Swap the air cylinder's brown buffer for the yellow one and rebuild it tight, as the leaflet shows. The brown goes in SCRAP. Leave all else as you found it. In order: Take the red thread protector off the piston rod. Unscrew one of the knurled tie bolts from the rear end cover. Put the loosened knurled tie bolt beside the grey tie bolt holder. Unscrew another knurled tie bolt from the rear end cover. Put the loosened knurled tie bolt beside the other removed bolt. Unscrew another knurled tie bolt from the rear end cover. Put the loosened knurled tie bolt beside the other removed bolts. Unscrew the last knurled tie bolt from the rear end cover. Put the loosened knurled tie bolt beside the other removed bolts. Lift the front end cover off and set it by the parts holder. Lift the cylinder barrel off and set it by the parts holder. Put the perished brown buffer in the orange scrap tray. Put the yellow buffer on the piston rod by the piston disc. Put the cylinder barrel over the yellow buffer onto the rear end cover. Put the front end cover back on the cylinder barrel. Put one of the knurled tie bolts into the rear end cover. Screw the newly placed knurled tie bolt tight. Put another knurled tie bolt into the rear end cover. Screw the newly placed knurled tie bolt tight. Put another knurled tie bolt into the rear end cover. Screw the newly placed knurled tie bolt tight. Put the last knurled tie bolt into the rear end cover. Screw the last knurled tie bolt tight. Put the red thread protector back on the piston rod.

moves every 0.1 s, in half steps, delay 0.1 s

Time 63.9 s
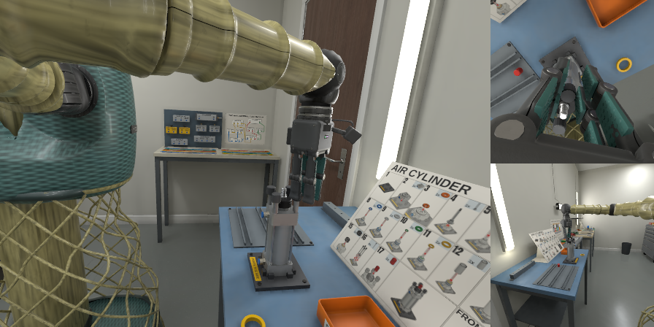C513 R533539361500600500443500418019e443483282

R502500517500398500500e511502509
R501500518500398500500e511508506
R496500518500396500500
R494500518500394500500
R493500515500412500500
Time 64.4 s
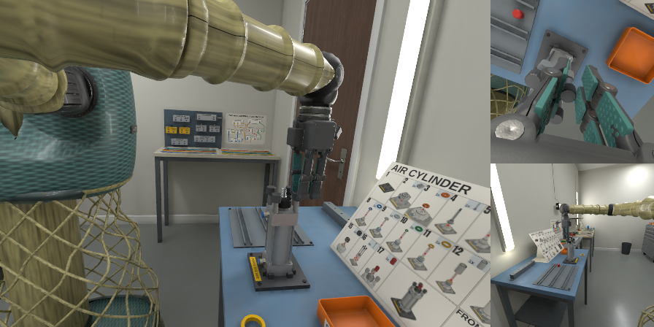C513 R534539365500600500536500407019e446483283

R494500508500446500500
R496500505502474501510
R498500503500492500506
R499500502500498500500
hold
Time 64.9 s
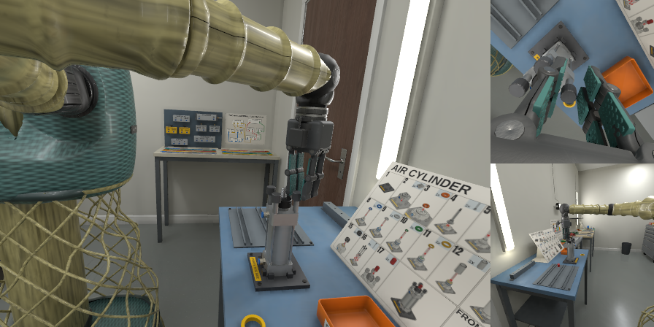C513 R533539366500600500567500426026e447483284

hold
hold
R494498495500514500500
R487498487500528500500
R483498486500532500500
R485498490500530500500
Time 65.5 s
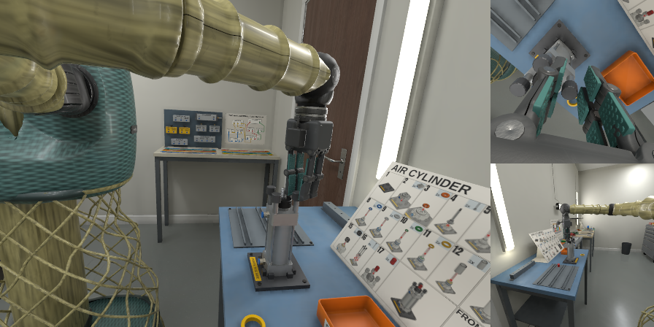C513 R532539365500600500559500419025e445483283

R490498497500520500500
R494498501499508502484
hold
hold
hold
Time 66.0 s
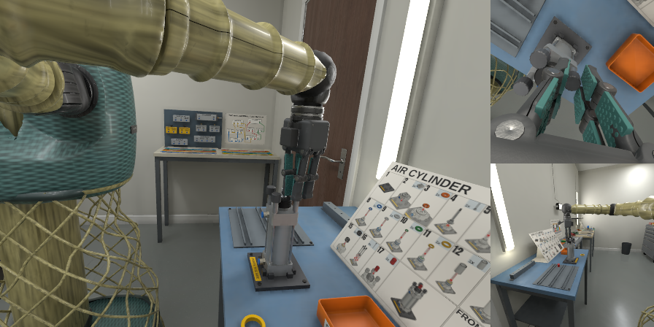C513 R530539363500600500546500411017e443483281

R499500502500492500500
R499500502500458500500
R499500502500420500500
R499498502500402500500e502504501
R499498502500402500500
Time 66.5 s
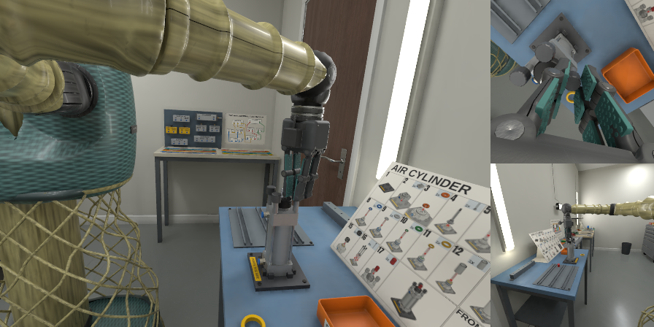C513 R530539363500600500571500430017e443483281

R499500502500428500500
R499498502500460500500
R499496502500484500500
R499492502
hold
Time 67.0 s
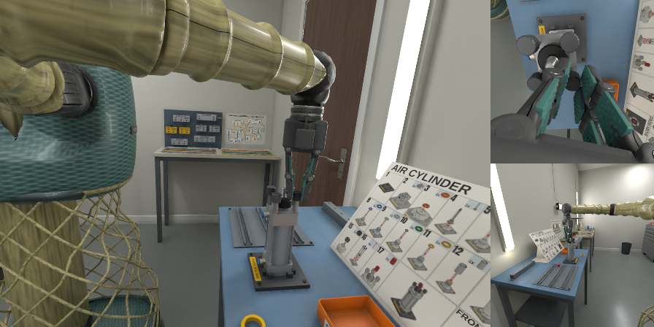C513 R530539363500600500598500478017e443483281

hold
R499498502500500500500
hold
hold
R499484502
R500466503
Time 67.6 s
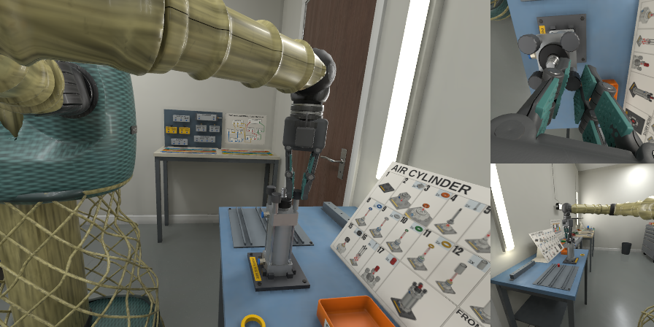C513 R530538363500600500598500479017e443483281

R500440503
R499418502e502486501
R499402502
R499396502
R500390503
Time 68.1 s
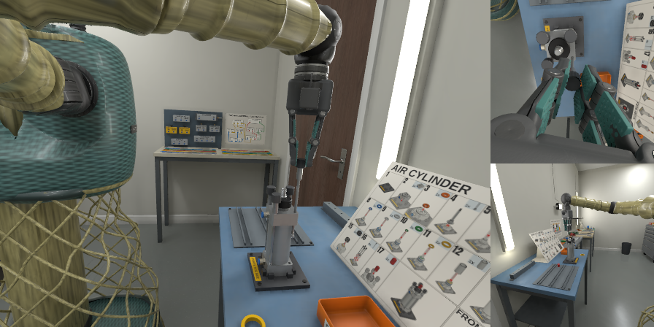C513 R530518363500600500598500478017e443479282

R499390504
R505398517500498500500
R514410534500496500500e538466533
R525442565499494502500e557468547
R538480591497492500500e568476556
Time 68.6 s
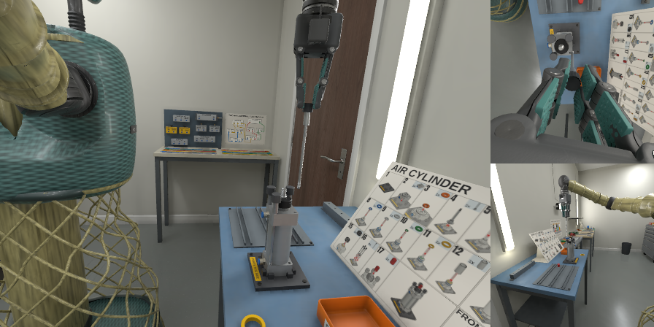C513 R532491368500600501598500480017e449469287

R542500602498490499500
R541510603501488498500
R539520599501488498500
R538530597501490498500
R540540595501490498500
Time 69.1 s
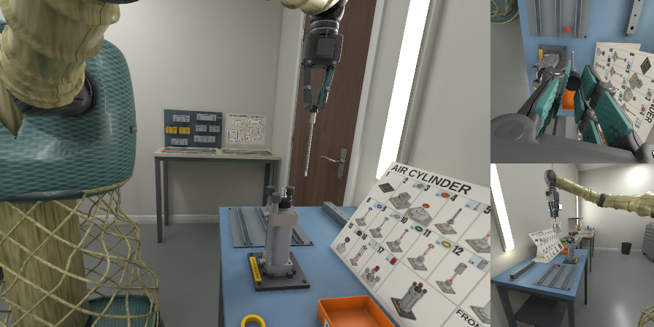C513 R543492395500600499600500490017e467463304

R538546594500490500500e556510565
R537550593501490498500e555516566
R538552591501490498500e552516569
R536550590501490498500
R535550591501492498500
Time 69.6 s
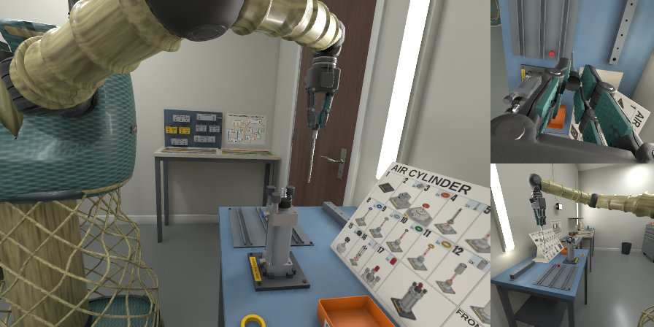C513 R554505420499600500600501500017e483465323

R536550590501492498500
R538552591501490498500
R538552591501490498500
R537550588501490498500e540526585
R546552580501492498500
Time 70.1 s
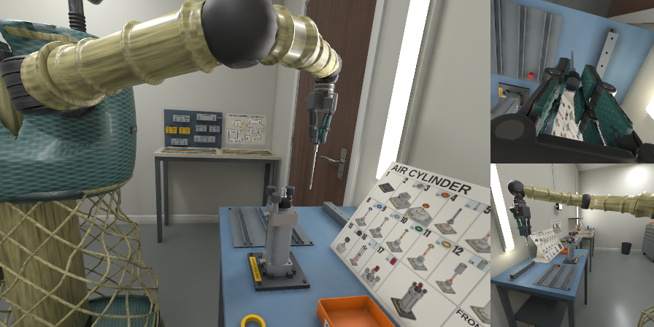C513 R564519445499600500600501508017e495469345

R558552569500494497500
R562548544500496497500
R558538520501498498500
R542526505
R524512499
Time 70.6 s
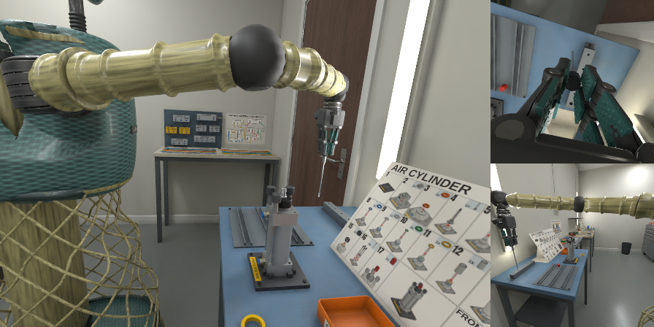C513 R579531458499600500599501513017e502476366

R511506499
R504504501
hold
hold
R498500499
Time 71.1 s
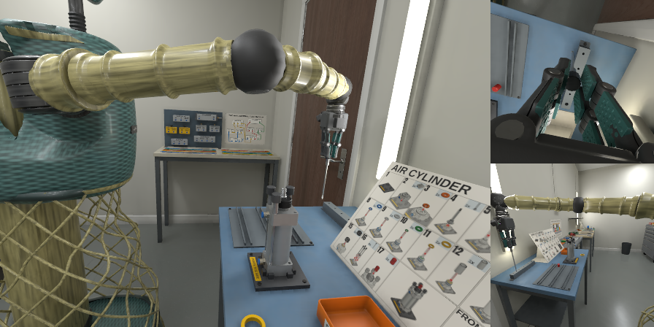C513 R581532458500600500599500513017e503477368

hold
hold
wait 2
R501500498
hold
hold
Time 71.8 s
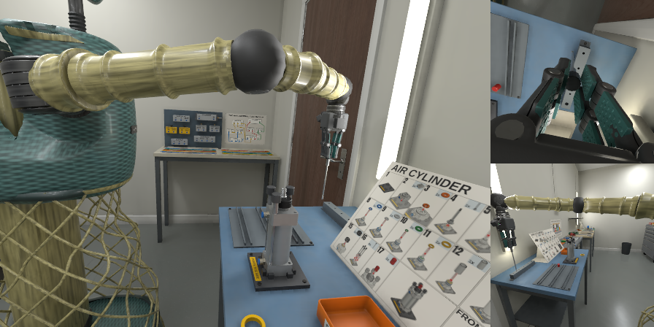C513 R582533458500600500599500513017e503477368

hold
R516504502
R533510506
R535516507
R526518505
R513514503
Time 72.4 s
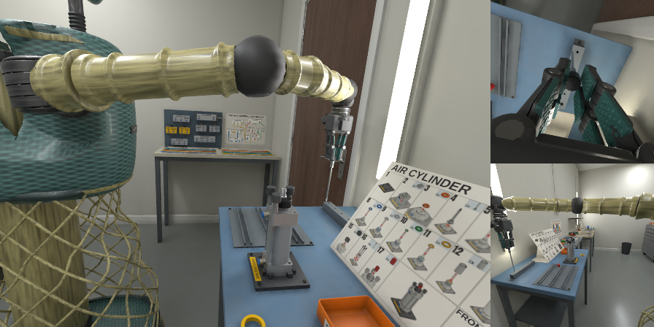C513 R587535459499600500599501513017e504478373

R502514501
R498514499
R500520500
hold
hold
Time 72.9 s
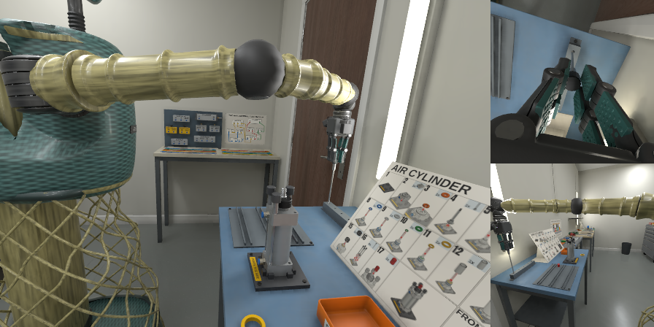C513 R589537459500600500599500513017e504480374

hold
R500512500
R501506498
R501498498
R498492499
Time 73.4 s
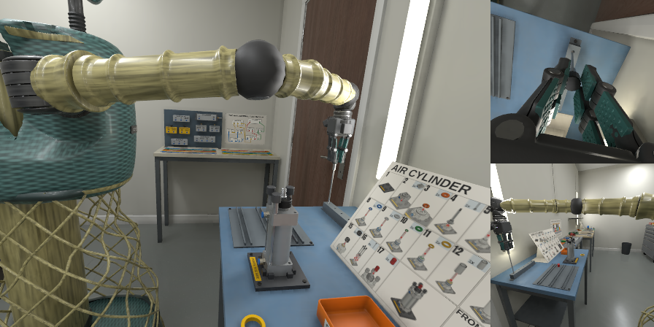C513 R589537459500600500599500513017e504479374

R498496499
R500502497
R500510497
R500512500
R500512500
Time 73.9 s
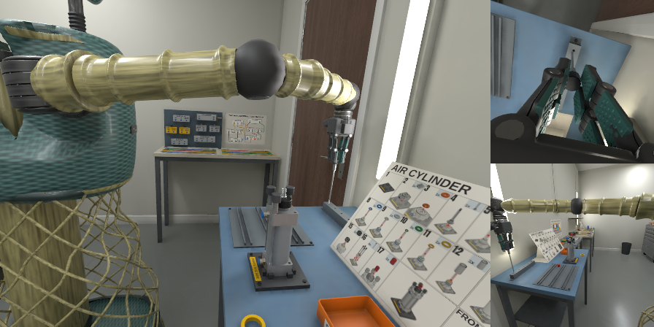C513 R589537458500600500599500513017e504479374

hold
hold
R500506500
R500500500
R500496500
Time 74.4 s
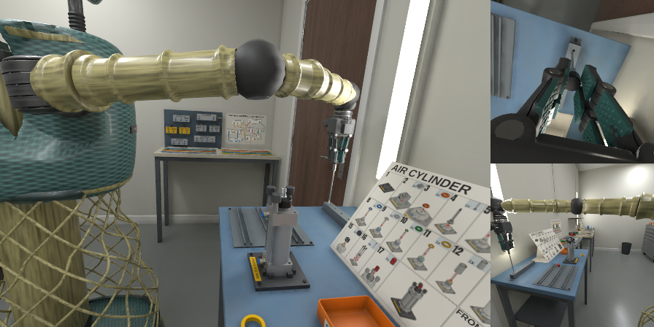C513 R589537458500600500599500513017e504479374

R499492502
R498494506
R498502509
R499512507
R499514502
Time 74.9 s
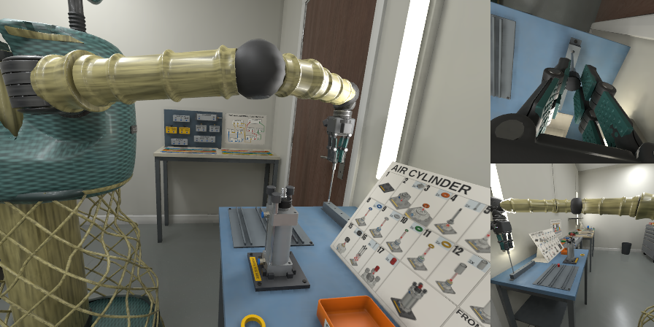C513 R589537459500600500599500513017e504479374

hold
R500512500
hold
hold
R500506500
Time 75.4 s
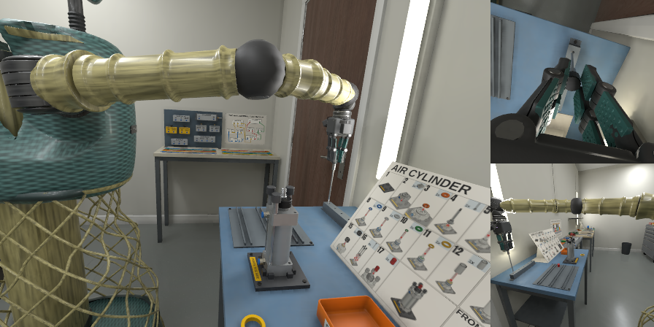C513 R589537459500600500599500513017e504479375

R500500500e500508497
R501496498
R501492498
R500496497
R501504496
